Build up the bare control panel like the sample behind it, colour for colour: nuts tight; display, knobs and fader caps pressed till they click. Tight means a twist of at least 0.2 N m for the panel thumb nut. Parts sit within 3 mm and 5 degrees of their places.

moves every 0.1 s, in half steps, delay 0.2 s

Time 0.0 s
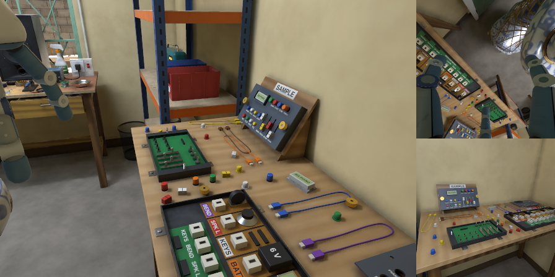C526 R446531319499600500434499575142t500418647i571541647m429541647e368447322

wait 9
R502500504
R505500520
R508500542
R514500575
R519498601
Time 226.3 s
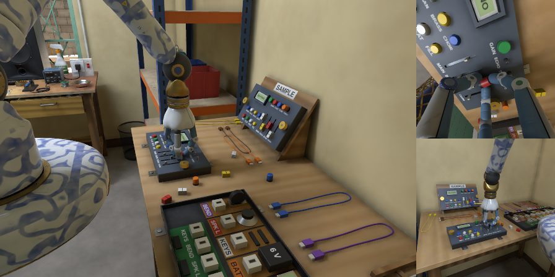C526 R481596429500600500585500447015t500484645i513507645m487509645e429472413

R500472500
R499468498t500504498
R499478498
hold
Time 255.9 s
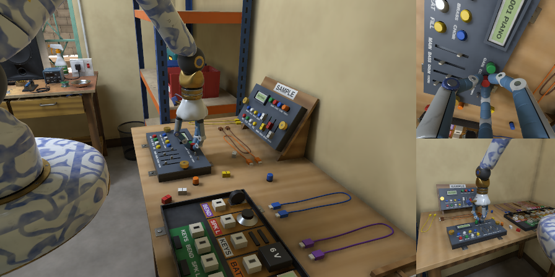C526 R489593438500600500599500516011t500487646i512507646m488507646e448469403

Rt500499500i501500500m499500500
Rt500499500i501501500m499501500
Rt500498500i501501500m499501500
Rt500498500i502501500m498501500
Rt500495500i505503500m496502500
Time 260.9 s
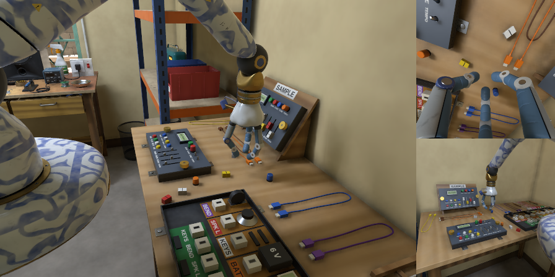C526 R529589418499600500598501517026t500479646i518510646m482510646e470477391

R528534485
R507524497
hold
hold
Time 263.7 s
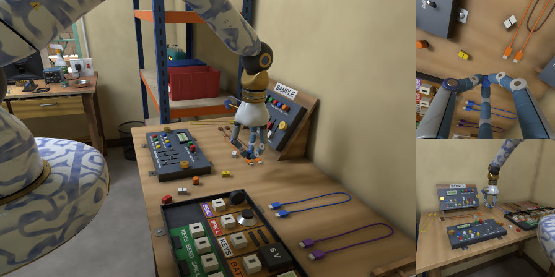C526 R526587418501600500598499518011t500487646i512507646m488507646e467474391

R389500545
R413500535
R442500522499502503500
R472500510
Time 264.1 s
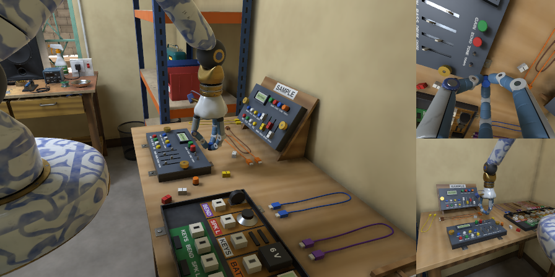C526 R500587429501600501599499517011t500487646i512507646m488507646e452466397

hold
hold
hold
hold
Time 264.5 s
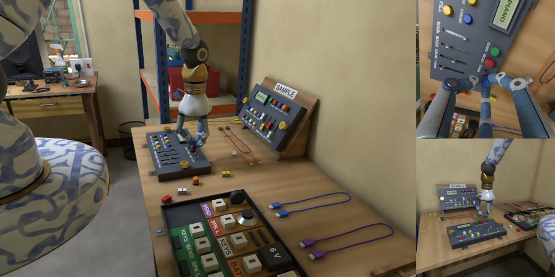C526 R492587432500600500599500516011t500487646i512507646m488507646e448464398

R498508501
R496516502
R496518502
R498518501
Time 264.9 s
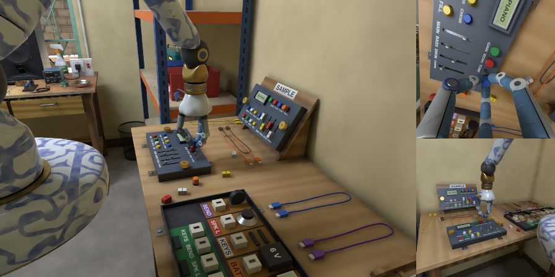C526 R492588432500600500599500516011t500487646i512507646m488507646e449464398

R500518500
R500516500
R500512500
R500508500t500508496i488493493m511493494
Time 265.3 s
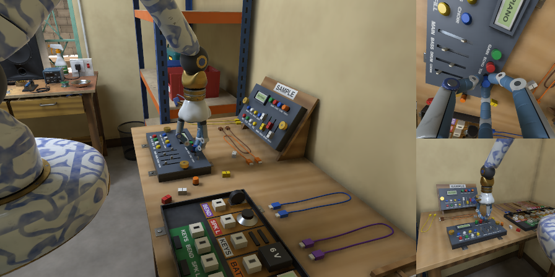C526 R491592432500600500599500516011t500487646i512507646m488507646e450467400

R500506500t500503499i496498498m504498498
R500502500t500499500i501500500m500501500
Rt500499500i501501500m499501500
Rt500498500i502501500m499501500
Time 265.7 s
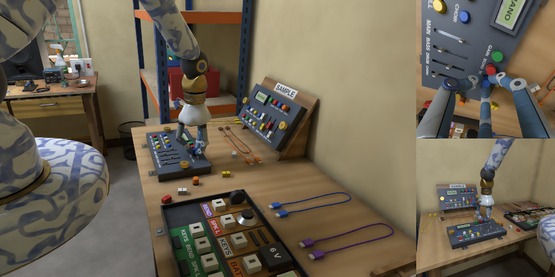C526 R491594432500600500599500516012t500486646i512507646m487507646e451468401

Rt500498500i502501500m498501500
Rt500495500i505502500m496502500
Ri504502500m496502500
Rt500496500
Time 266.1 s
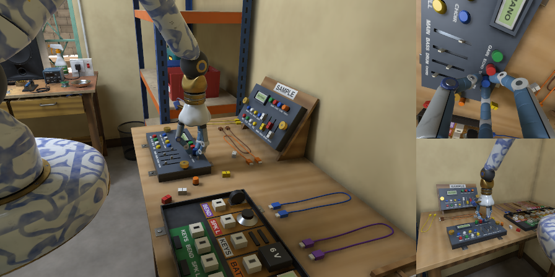C526 R491594432500600500599500516017t500484646i514508647m486509646e451468401

Ri502501500
hold
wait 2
R500488500
R500478500
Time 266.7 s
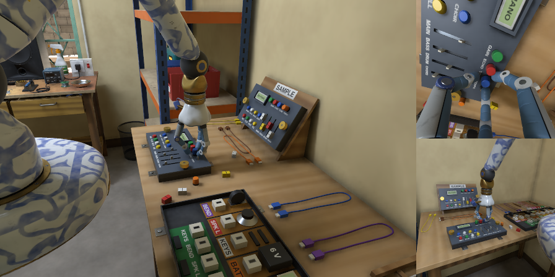C526 R491594432500600500599500516026t500479646i518511646m482511646e451468401

R502474499
R504478498t500502500i498499500m502499500
R504486498t500504500i496498500m504498500
R502492499t500504500
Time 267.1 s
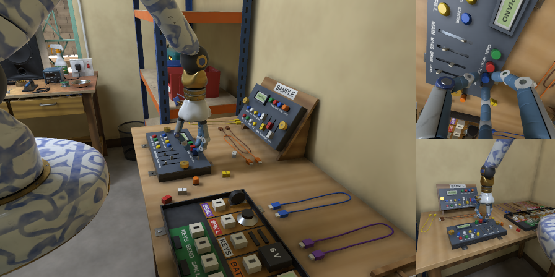C526 R491590432500600500599500516026t500479646i518511646m482511646e449466399

Rt500504500i496498500m504498500
Rt500504500i496498500m504498500
Rt500504500i496498500m504497500
Rt500504500i496497500m504497500
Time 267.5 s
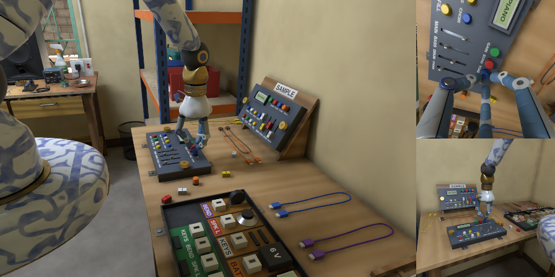C526 R492588432500600500599500516018t500483646i515509646m485509646e449465398

Rt500504500i496497500m504497500
Rt500504500i496497500m504498500
Rt500504500i495497500m505498500
Rt500505500i495498500m505498500
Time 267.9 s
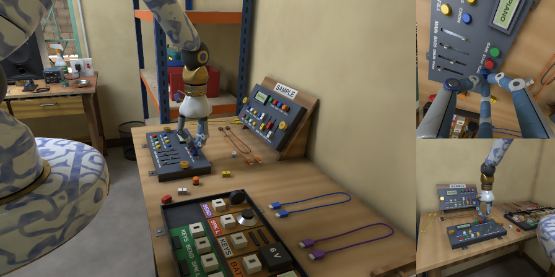C526 R492588432500600500599500516007t500488646i510506647m490506647e449465398

R500500500t500505500i496498500m504497500
R500502500t500502499i496498498m504498498
R500506500t500505498i493496496m507496496
R500506500i492496496
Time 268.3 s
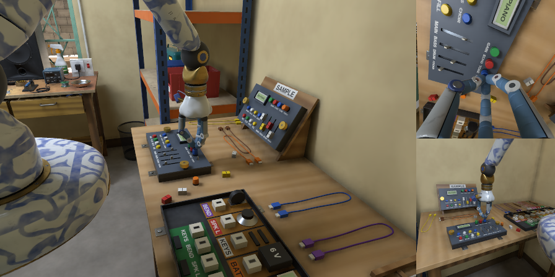C526 R492588432500600500599500516000t500492647i507504648m493504648e449465398

R500508500t500505498
R500512500
R500516500
R500522500t500507497i490494495m510494495
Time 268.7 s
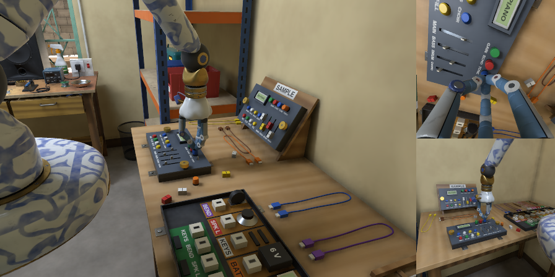C526 R492590432500600500599500516000t500493647i506504648m494504647e450466399

R500524500
R500524500
hold
hold
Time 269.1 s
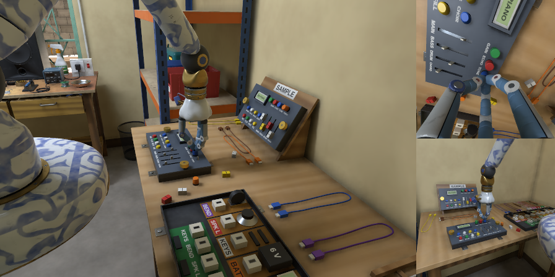C526 R492590432500600501599500516000t500493647i506504648m494504648e450466399

R500510500
R499496498t500506497m509494495
R499492483500506500500t500502498i496497496m504497496
R501490462500514500500t500493499i505503498m495503498
R506494434500516500500t500487499i511507499m489507499
R507500409500516500500t500488500i511507500m489507500
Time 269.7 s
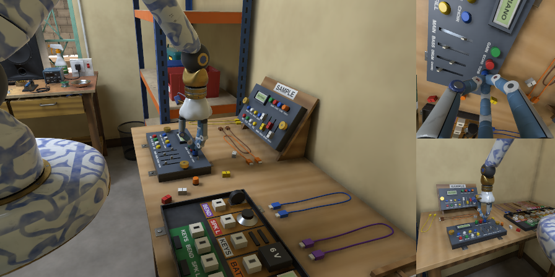C526 R492590430500600500599500515000t500492647i506503648m494503648e449465398

R508504400500516500500
R507512407500516500500
R505524438498516501500
R502532475498516501500
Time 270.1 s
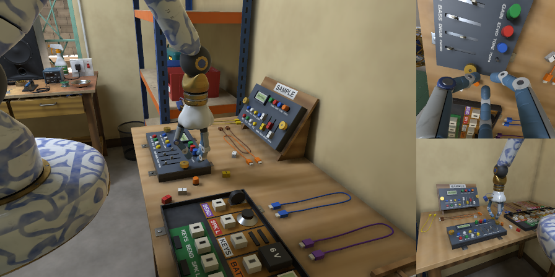C526 R493589413500600501600500502023t500480647i516510647m483510646e452460390

R499522494
R499508498
hold
hold
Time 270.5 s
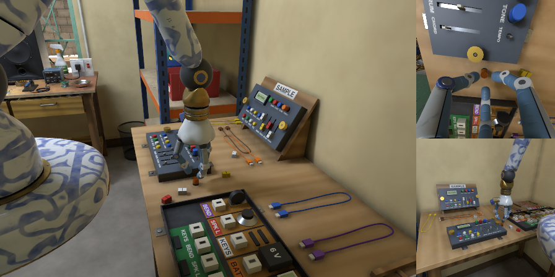C526 R493594405499600500600501492026t500479647i518510647m482511647e456462389

R499512503
R496524502
R498530501
R500528500
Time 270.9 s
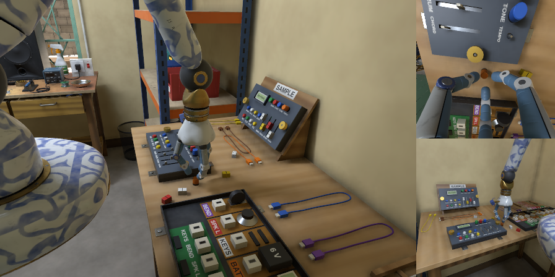C526 R493596405499600500600501492026t500479647i518510647m482511647e456462389

R500516500
R500504500
hold
Rt500505500i495497500m504497500
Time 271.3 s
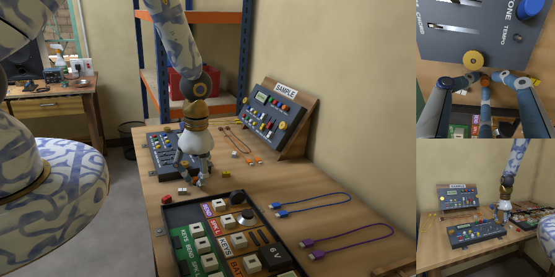C526 R493601405499600500600501492026t500479647i518510647m482511647e459466391

hold
Rt500505500i495497500m504497500
Rt500505500i495497500m505498500
Rt500505500i495497500m505498500
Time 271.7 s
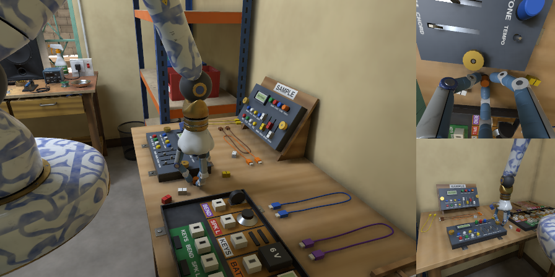C526 R493601405499600500600501492017t500483647i514508647m485508647e459466391

Rt500501499i498499499m502499499
Rt500505497i492495495m507495495
Rt500510494i486492491m513492491
Rt500513493i483491489m516491490
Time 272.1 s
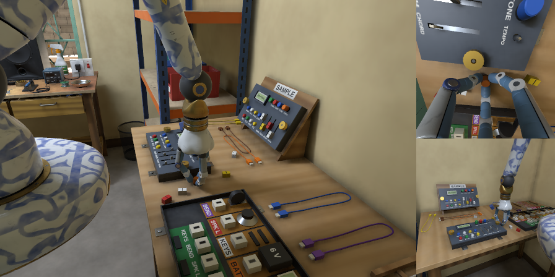C526 R493601405500600500600500492014t500485647i512507648m487508647e459466391

hold
R500490500
R500472500
R500450509
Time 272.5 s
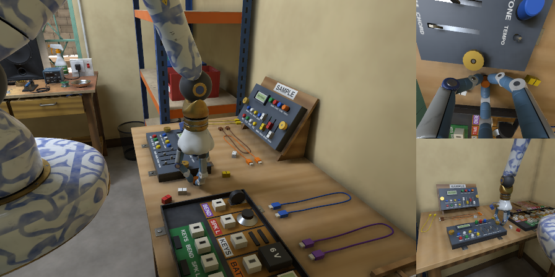C526 R493601405499600500600501492011t500486646i511506646m487507646e459466391

R501432526500498500500
R500438555500496500500
R502468582500494500500
R503492586500492500500
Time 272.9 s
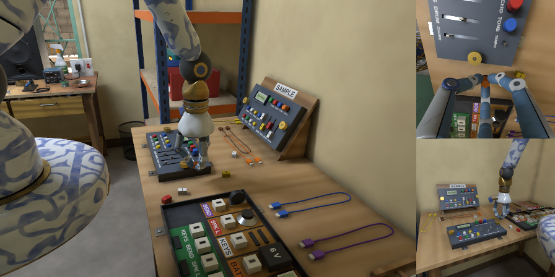C526 R493589409500600500600500493011t500486646i511506646m487507646e453460389

R503498565500492500500
R501498537
R500500515
hold
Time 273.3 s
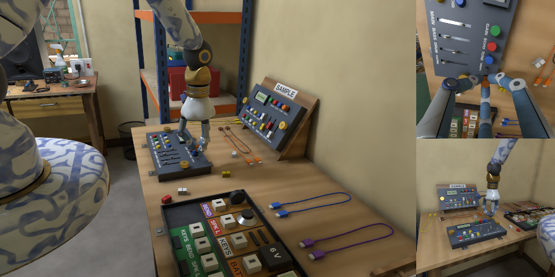C526 R494587425500600500600500499011t500486646i511506646m487507646e449462395

hold
hold
R500508500
R498516501
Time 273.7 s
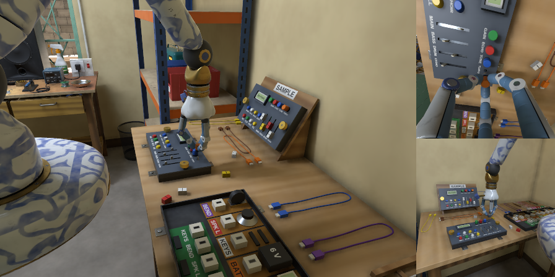C526 R494587426500600500600500499011t500486646i511506646m487507646e449463396

R498518501
R497518499
R499518498
R500516500
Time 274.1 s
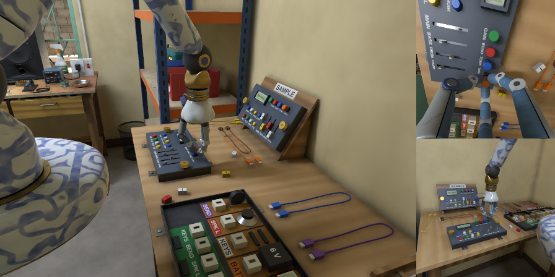C526 R494590426500600500600500499011t500486646i511506646m487507646e450464397

R500512500
R500510500t500509496i488494494m512493494
R500506500t500503499i496498498m504498498
Rt500499500i501500500m499500500
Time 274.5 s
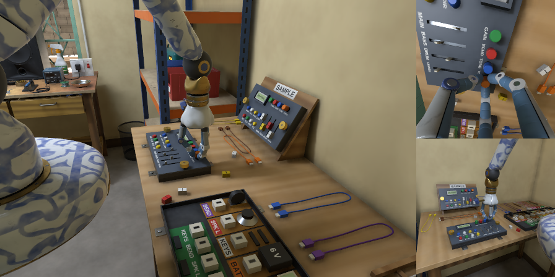C526 R493593426500600500600500499011t500486646i511506646m487507646e451466398

Rt500499500i501500500m499501500
Rt500498500i501501500m499501500
Rt500498499i502501499m498501499
Rt500495499i505503499m496502499
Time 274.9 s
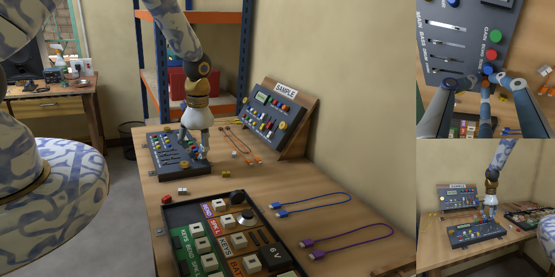C526 R493594426500600500600500499015t500484646i513507647m486508647e452467398

Rt500496500i505503500m496502500
Rt500497501
Rm499501501
Rt500499500
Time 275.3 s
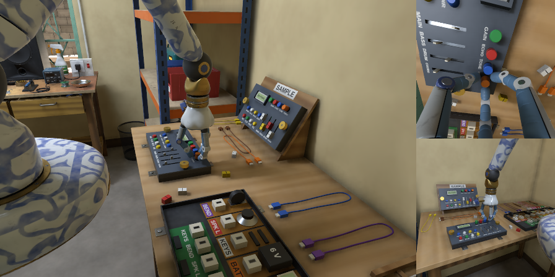C526 R493594426500600500600500499024t500480646i517510646m482510646e452467398

Rt500499500
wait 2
R500488500
R500478500
R501476497
R503478497t500502500i498499500m503499500
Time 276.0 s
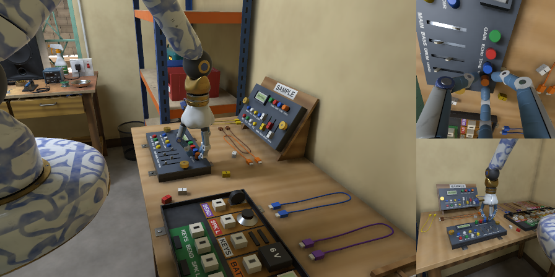C526 R494592426500600500600500499026t500479646i518510646m482510647e451466398

R504484498t500505500i496498500m505498500
Rm505497500
R500498500t500505500i496498500m505497500
Rt500505500i496498500m505497500
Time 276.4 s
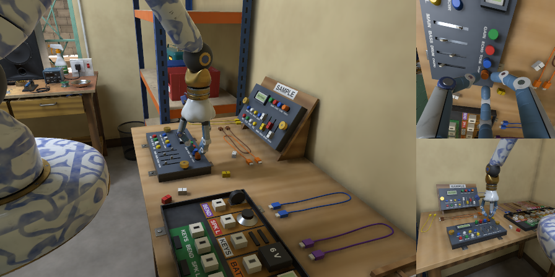C526 R494588425500600500600500499020t500482646i516509647m485509647e450464396

Rt500505500i496498500m505497500
Rt500505500i496498500m505497500
Rt500505500i496497500m505497500
Rt500505500i496497500m505497500
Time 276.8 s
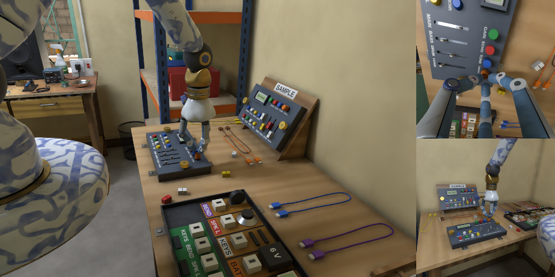C526 R494588425500600500600500499009t500488646i512507647m490506647e450464396

Rt500505500i496497500m504497499
R500502500t500505500i495498500m503498499
R500504500t500502499i497499499m504497498
R500506500t500505497i494497496m507495496
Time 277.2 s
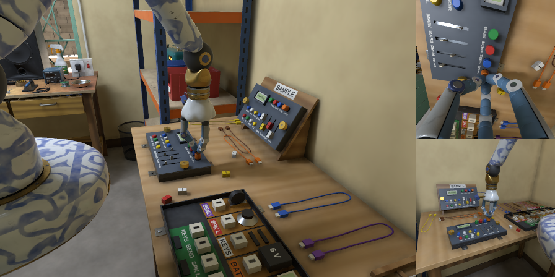C526 R494588425500600500600500499000t500492647i508504647m494504648e450464396

R500508500t500505497i494496496
R500514500
R500518500
R500520500t500507497i491495495m511493494
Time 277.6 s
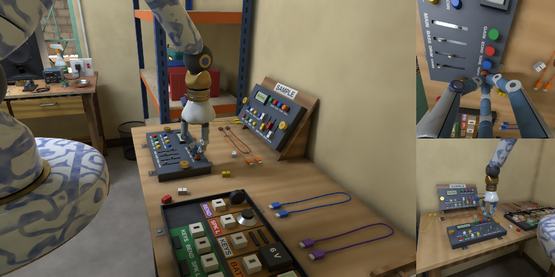C526 R494590425500600500600500499000t500493647i507504647m494504648e450464397

R500522500
R500522500
hold
hold
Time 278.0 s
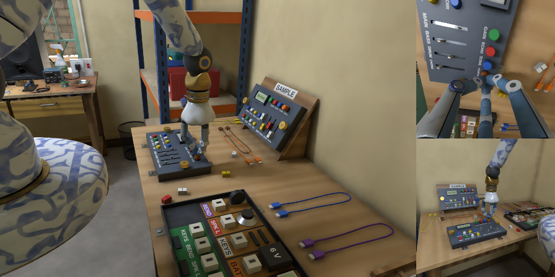C526 R494590425500600501600500499000t500494646i507505647m494505648e451465397

R500508500
R504494498500498500500
R514490492500494500500t500501499i496497497m506496496
R526490484499492498500t500494499i504502499m496502498
R549494472499490498500t500489500i509505500m490505499
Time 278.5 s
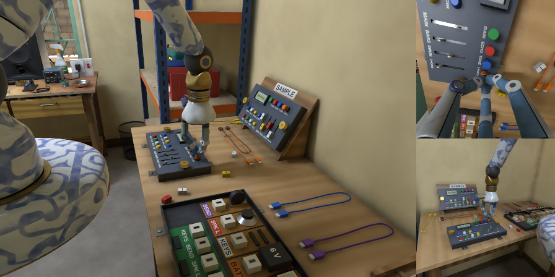C526 R495590425500600501600500500000t500493647i507504647m495504648e451465397

R568500461500490500500t500489500i509505500m490505499
R575510458500490500500
R568522461500490500500
R540530478500490500500i501501500
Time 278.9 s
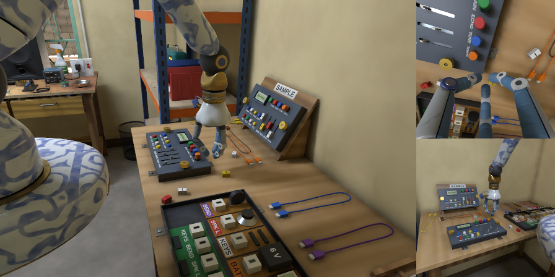C526 R506589418500600500600500507017t500482647i515508646m486508646e456466393

R514532492500490500500
R502520499
R500506500501498497500
hold
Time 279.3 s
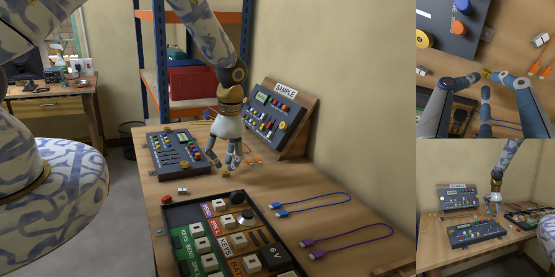C526 R513595414499600500599501515021t500481647i516509646m484509646e465471391

hold
R498512501
R498526501
R500532500
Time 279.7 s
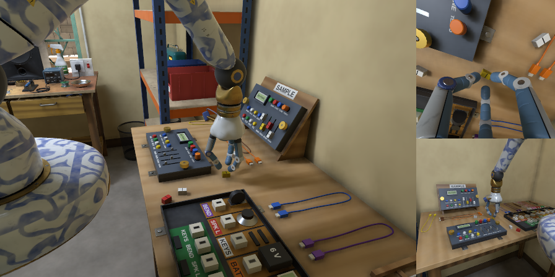C526 R513596414500600500599500515022t500481647i516509646m484509646e465472391

R500528500t500503500i498499500m502499500
R500516500t500505500i496498500m504498500
Rt500505500
Rt500505500i496498500m504498500
